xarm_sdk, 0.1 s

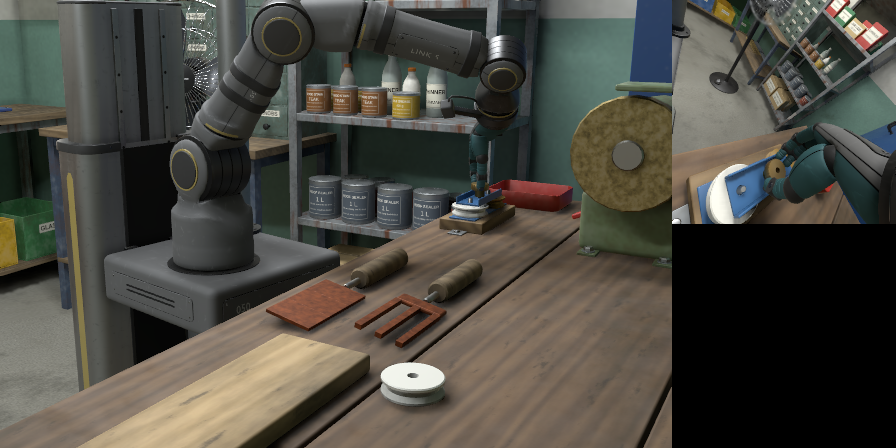R 376 291 69, 1 -1 -100, -62 79 -1, 26, tips 13 20 104, 18 59 105, 3 59 105. Base. Camera 1025 -797 312, -64 73 -25, 75 66 0
arm.set_servo_cartesian([376.2, 291.3, 68.7, -179.6, 0.0, -141.9])
arm.set_gripper_position(279)
arm.move_thumb(13.0, 20.2, 104.4)
arm.move_index(17.7, 59.0, 105.0)
arm.move_middle(3.1, 59.5, 105.0)
base.move(0.0, 0.0, 0.0)

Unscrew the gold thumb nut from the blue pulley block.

arm.set_servo_cartesian([375.0, 291.5, 68.9, -179.7, 0.5, -174.9])
arm.set_gripper_position(336)
arm.move_thumb(13.0, 17.7, 104.4)
arm.move_index(17.7, 61.1, 105.0)
arm.move_middle(3.1, 62.3, 105.0)
base.move(-0.1, 0.2, 0.0)
